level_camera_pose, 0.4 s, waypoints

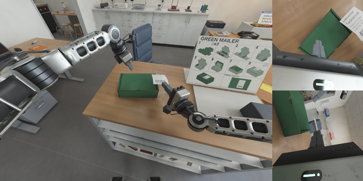R 142 332 349, -37 -1 93, 0 -100 -1, 0. L -28 319 478, 36 91 19, 47 0 -88, 0. Base. Head 0 47. Camera 1327, 0 73 68, 100 0 0
R535583337463499593500400499000 L493580370536591519547500412000 B500500500 E500500

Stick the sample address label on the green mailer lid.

R515583350460500591500400500000
